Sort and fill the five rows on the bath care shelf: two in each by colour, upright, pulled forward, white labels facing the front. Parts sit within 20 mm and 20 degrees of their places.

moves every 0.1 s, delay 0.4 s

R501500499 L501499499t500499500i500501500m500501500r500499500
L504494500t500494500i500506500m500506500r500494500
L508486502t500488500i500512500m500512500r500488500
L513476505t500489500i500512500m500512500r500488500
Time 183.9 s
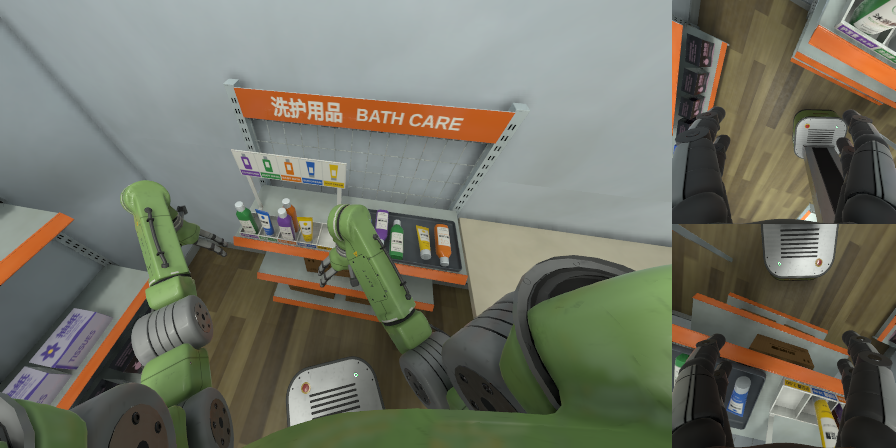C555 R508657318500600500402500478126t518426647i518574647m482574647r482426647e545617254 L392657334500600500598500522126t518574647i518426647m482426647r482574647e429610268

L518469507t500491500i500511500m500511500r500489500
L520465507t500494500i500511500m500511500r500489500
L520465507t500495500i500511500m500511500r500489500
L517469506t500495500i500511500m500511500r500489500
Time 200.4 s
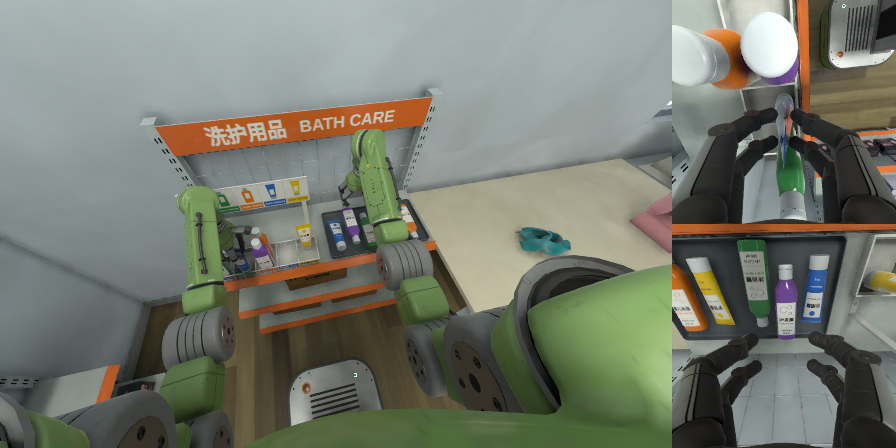C555 R518647386495598520403500477055t518464647i518536647m482536647r482464647e537609300 L417664338500600500509500400012t518514646i518486646m482487647r482513647e440615265

Lt500492496i500513494m500515494r500485494
Lt500489495i500516492m500518492r500482492
L500493499i500515493
L500483499m500516493
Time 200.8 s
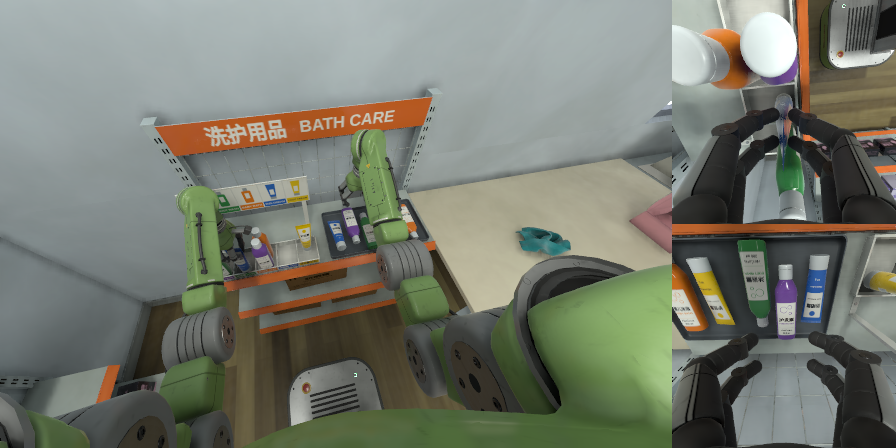C555 R518647386495598520403500477055t518464647i518536647m482536647r482464647e537609300 L417664338500600500509500400009t518512647i518487647m482487647r482512647e439615265

L501476499
L501474499
L500480499
L500490499
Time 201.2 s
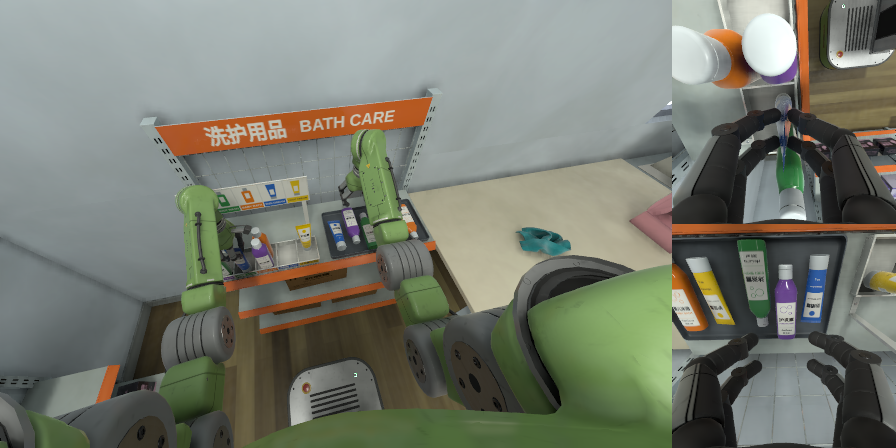C555 R518647386495598520403500477055t518464647i518536647m482536647r482464647e537609300 L417662338500600500509500400005t518510646i518489646m482489646r482511646e440614265

hold
hold
hold
hold
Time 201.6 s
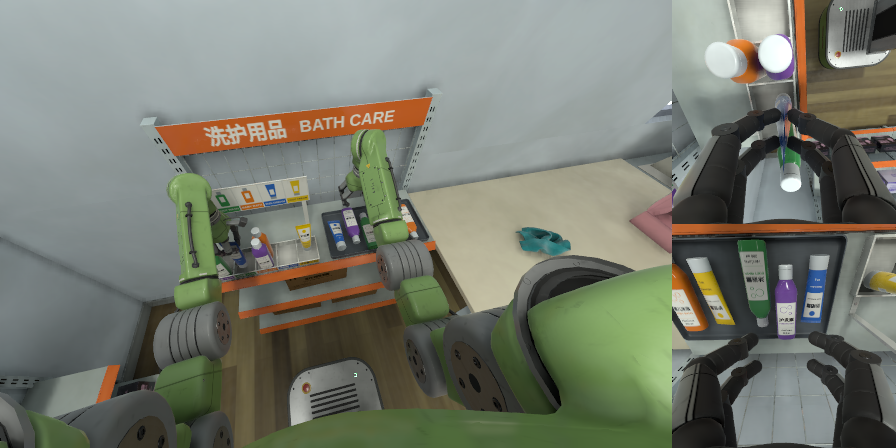C555 R518647386495598520403500477055t518464647i518536647m482536647r482464647e537609300 L417654338500600500509500400005t518510646i518489646m482489646r482510646e439609266

hold
L501498499
hold
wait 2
L501487504
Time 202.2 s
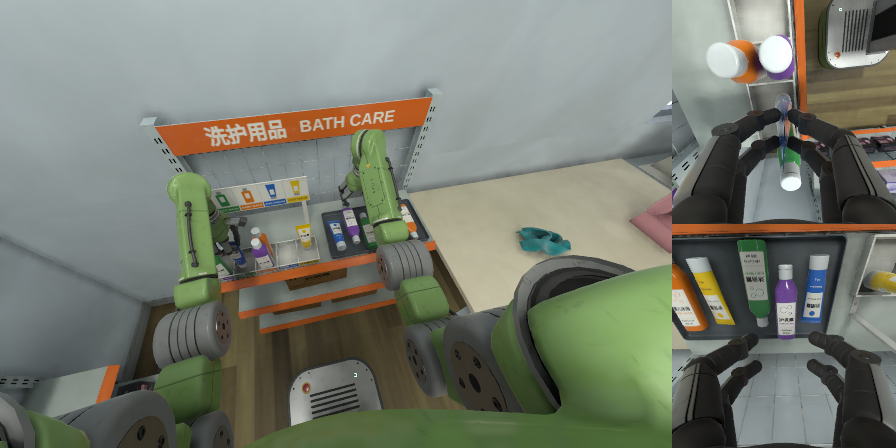C555 R518647386495598520403500477055t518464647i518536647m482536647r482464647e537609300 L417654338500600500509500400005t518510646i518489646m482489646r482510646e439609266

L501474510
L501463517500499500500
L503457523500498500500
L506454527500498500500
L509454527500498500500
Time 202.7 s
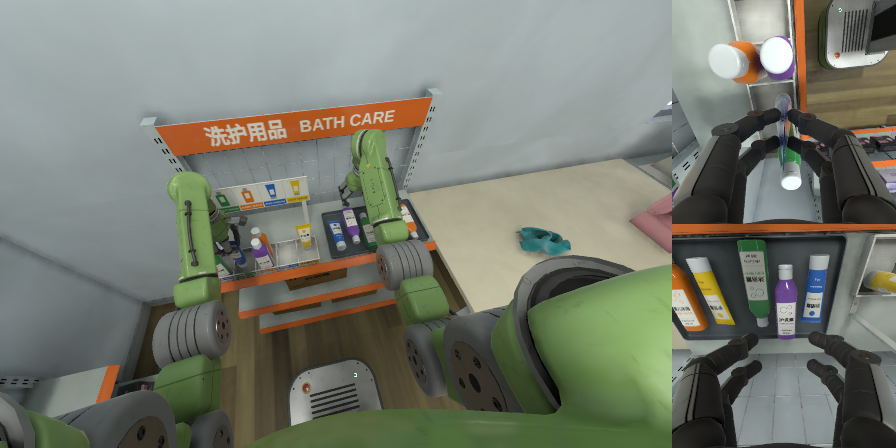C555 R518647386495598520403500477055t518464647i518536647m482536647r482464647e537609300 L417652339500600500509500400005t518510646i518489646m482489646r482510646e439608267

L515456526501497500500
L521459525501497500500
L527468520e509476523
L532478515500498500500e512489518
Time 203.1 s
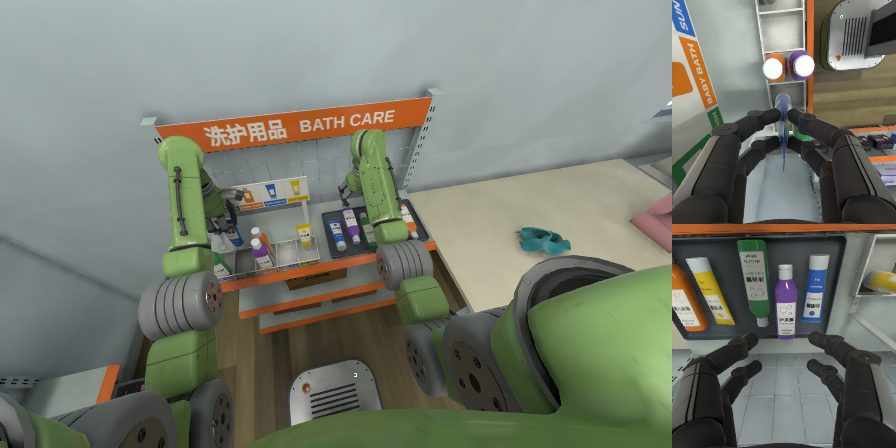C555 R518647386495598520403500477055t518464647i518536647m482536647r482464647e537609300 L418635348500600500511500401005t518510646i518489646m482489646r482510646e438594277

L535492507500498500500e515499510
L537504501501498500500e516506501
Re500499502 L536519494501498500500e516518495
L533531490501498500500
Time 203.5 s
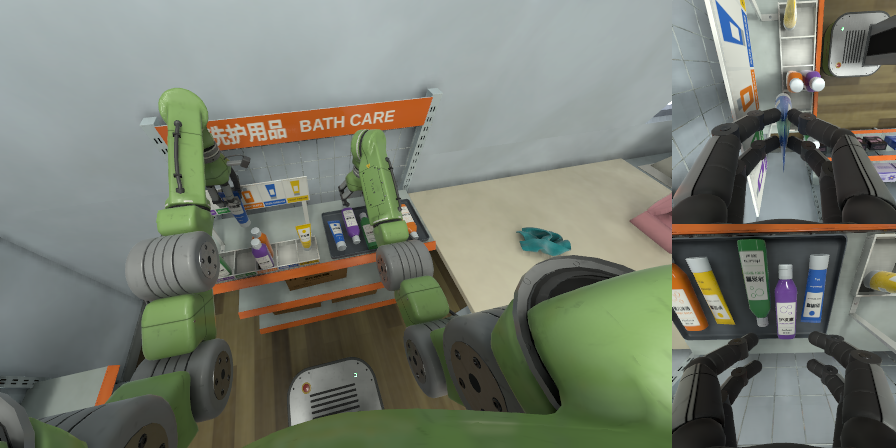C555 R518647385495598520403500477055t518464647i518536647m482536647r482464647e537609300 L425620358500600500515500401005t518510646i518489646m482489646r482510646e440579286

L527541490500498500500
L520547492
L514551495
L509552497
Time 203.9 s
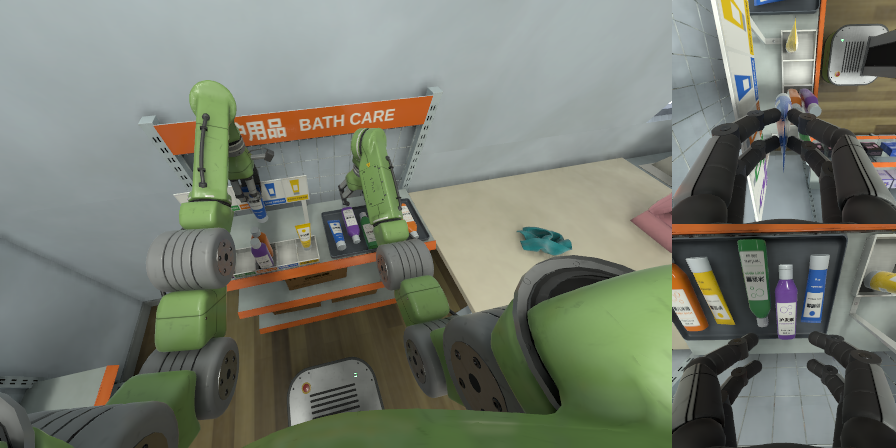C555 R518646385495598520403500477055t518464647i518536647m482536647r482464647e536608300 L441619361500600500518500402005t518510646i518489646m482489646r482510646e446581287

L506552497
L504549497
L502540498
L501528498
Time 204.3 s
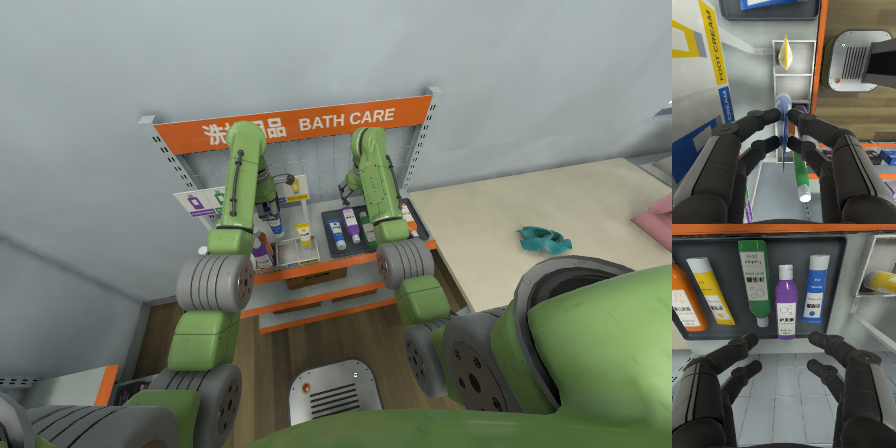C555 R518646386495598520403500477055t518464647i518536647m482536647r482464647e536607300 L451638358499600500520500402005t518510646i518489646m482489646r482510646e451595283

L500514498
hold
L500499499
hold
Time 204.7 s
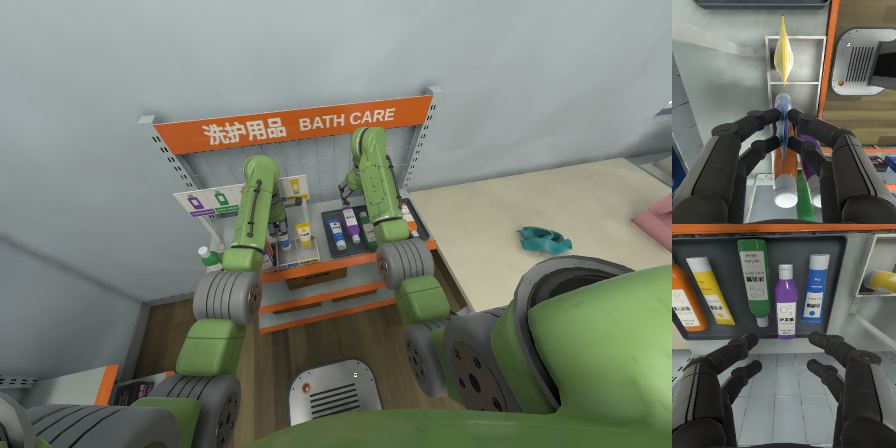C555 R518646385495598520403500477055t518464647i518536647m482536647r482464647e536607300 L453659358500600500519500402005t518510646i518489646m482489646r482510646e451606281

L500500499500499500500t500493497i500510496m500512495r500488495
Lt500498499i500504499m500504499r500496499
Lt500501500i500499500m500499500r500501500
Lt500501500i500499500m500499500r500501500
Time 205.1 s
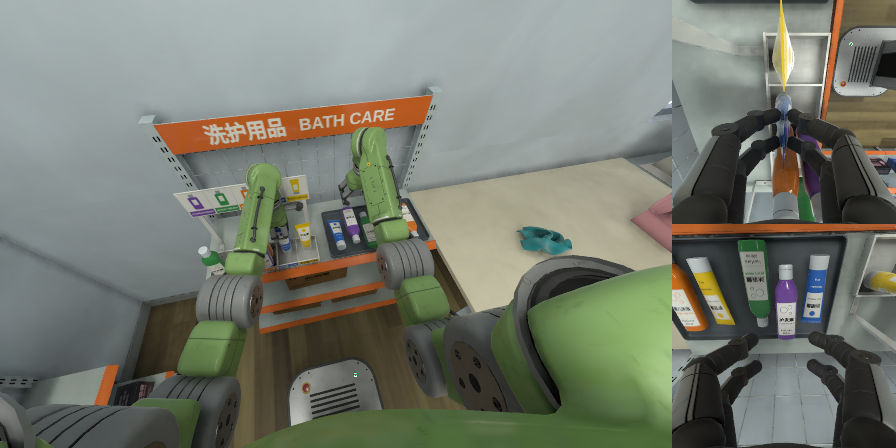C555 R518646385495598520403500477055t518464647i518536647m482536647r482464647e536607300 L453663358500600500519500402005t518510646i518489646m482489646r482510646e451608281

L499501499t500502500i500498500m500498500r500502500
Lt500502500i500498500m500498500r500502500
Lt500506500i500494500m500495500r500506500
Lt500506500i500494500m500495500r500506500
L500497498t500503500i500497500m500498500r500503500
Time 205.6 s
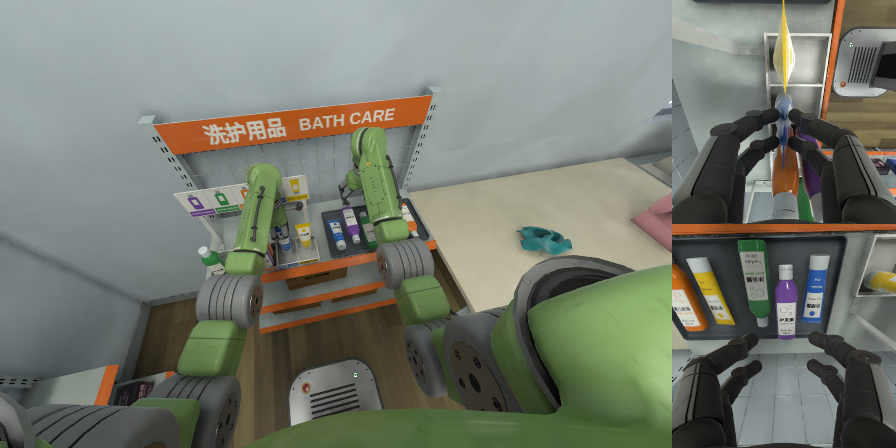C555 R518646386495598520403500477055t518464647i518536647m482536647r482464647e536607300 L453663358500600500520500402009t518512646i518487646m482487647r482512647e451608281

L500487498t500506500i500494500m500494500r500506500
L499475497t500510500i500489500m500489500r500510500
L492466493t500513500i500487500m500486500r500513500
L482462488
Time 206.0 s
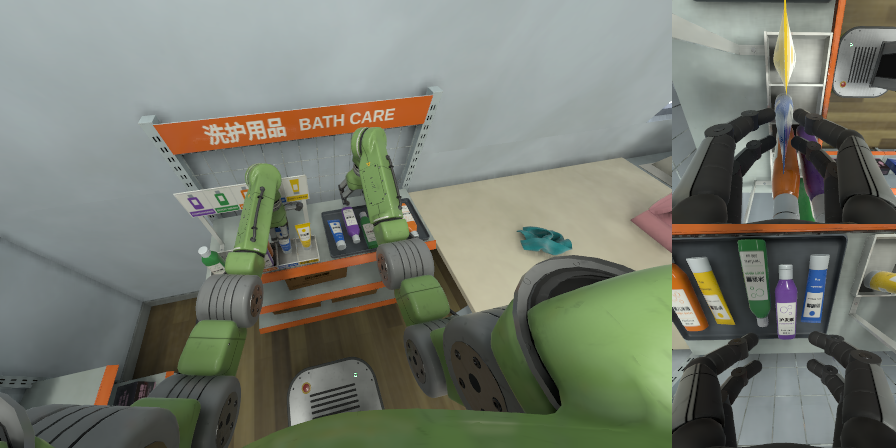C555 R518646385495598520403500477055t518464647i518536647m482536647r482464647e536607300 L453663358500600500520500402020t518518646i518482646m482483647r482518647e451608281

L473461483500499500500r500506500
L467463481
L461467481499498500500
L457473482499498500500
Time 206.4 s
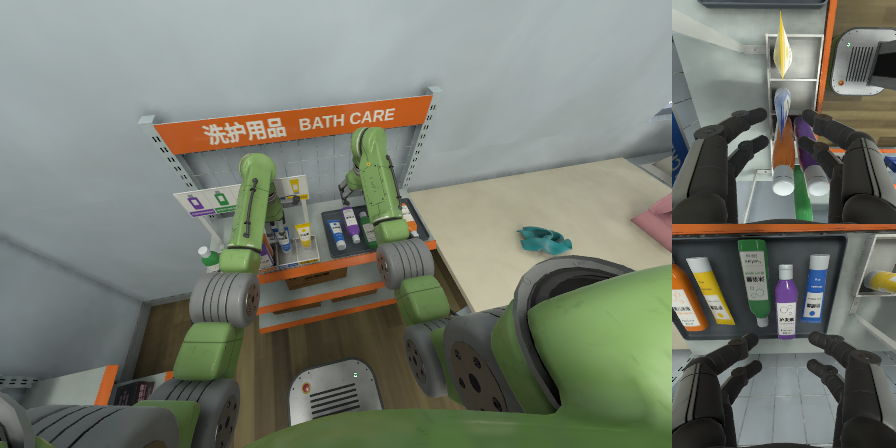C555 R518646385495598520403500477055t518464647i518536647m482536647r482464647e536607300 L450652356500600501520501402042t518529646i518471646m482472647r482528647e451604280

L453483484499498500500
L451493485499497500500
L450502484500496500500
L452510481500496500500
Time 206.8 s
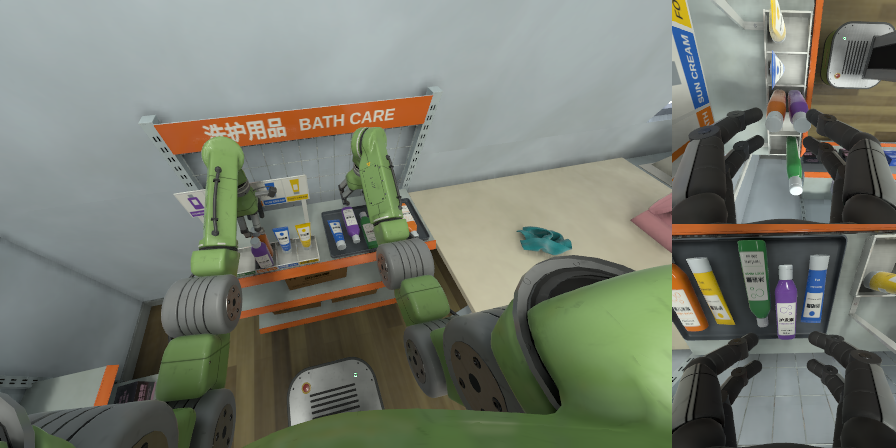C555 R518646386495598520403500477055t518464647i518536647m482536647r482464647e536607301 L436638349500600501522501403048t518532646i518468646m482468647r482532647e446597275

L455516478500496500500
L460518478500496501500
L469517482500497501500
L478513487500498501500
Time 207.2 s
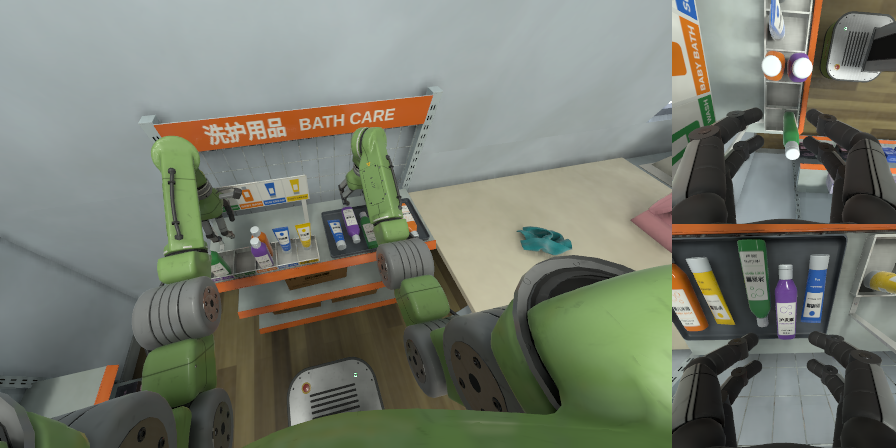C555 R518646386495598520403500477055t518464647i518536647m482536647r482464647e537607300 L415636343500600501527500404048t518532646i518468646m482468647r482532647e438594272

L488506493
L497502497
hold
hold
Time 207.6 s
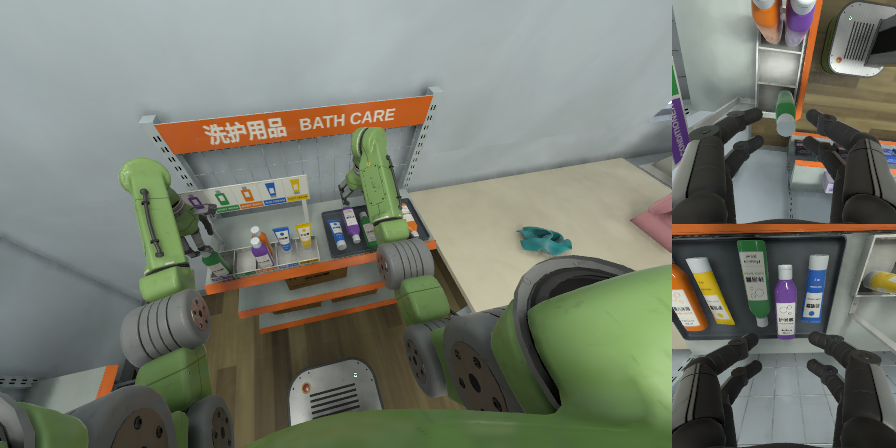C555 R518646386495598520403500477055t518464647i518536647m482536647r482464647e537607301 L400643335501600500531500405048t518532646i518468646m482468647r482532647e433600268

hold
hold
L501510498500499500500
L501521498500498500500
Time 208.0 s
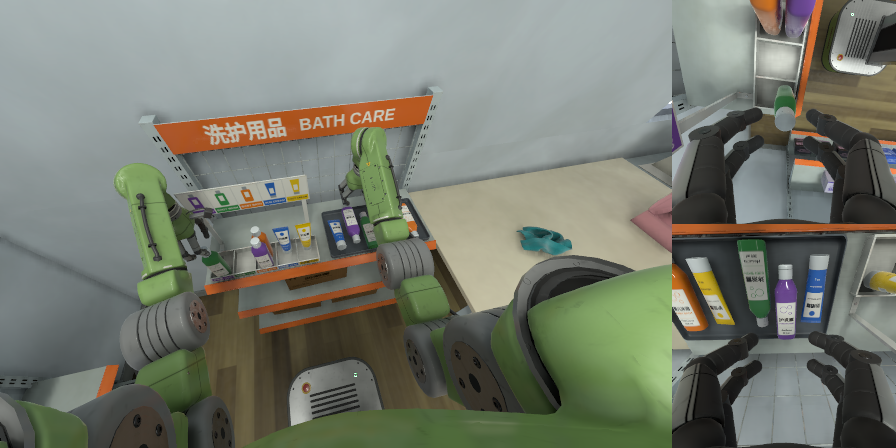C555 R518646386495598520403500477055t518464647i518536647m482536647r482464647e537607300 L398645334500600500532500405048t518532646i518468646m482468647r482532647e432601266

L501532498500498500500
L500536499
L500533498
L500523498
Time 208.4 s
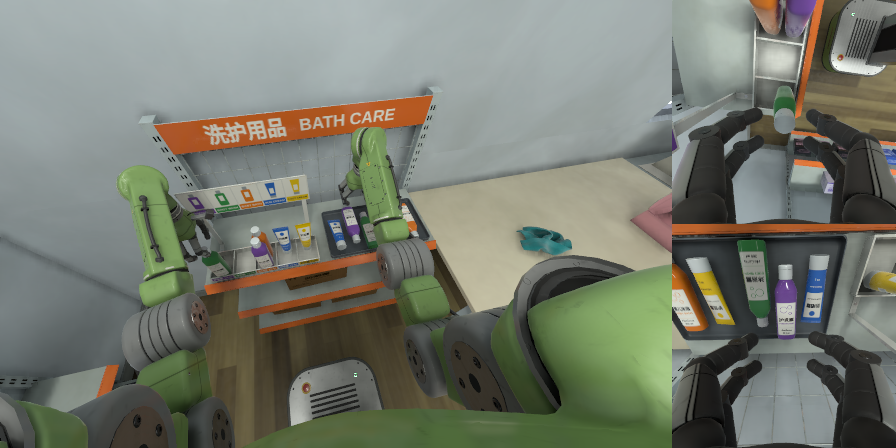C555 R518646386495598520403500477055t518464647i518536647m482536647r482464647e537607301 L398648334500600500533500405048t518532646i518468646m482468647r482532647e432602266

L501512499
hold
hold
Lt500498501i500502501m500503500r500497500
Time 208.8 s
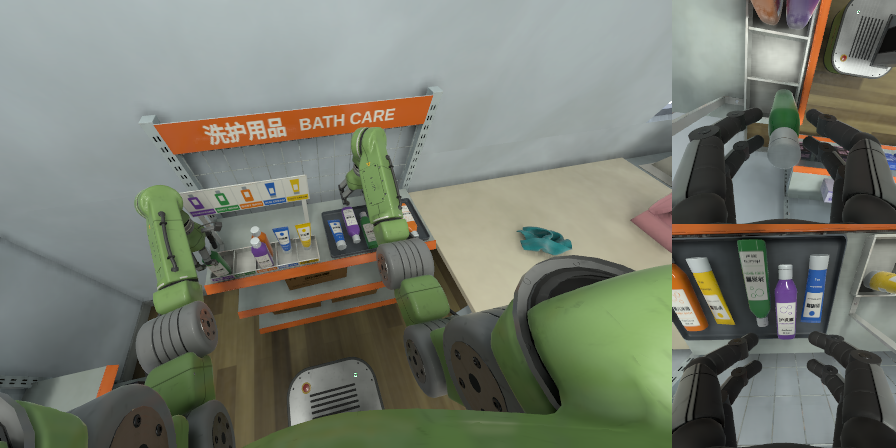C555 R518646386495598520403500477055t518464647i518536647m482536647r482464647e537607300 L398661333500600500534500406048t518532646i518468646m482468647r482532647e432610265

Lt500496501i500504501m500505500r500495500
Lt500495500i500505500m500505500r500495500
Lt500494500i500505500m500505500r500495500
Lt500494500i500506500m500505500r500495500
Lt500495500i500505500m500505500r500495500
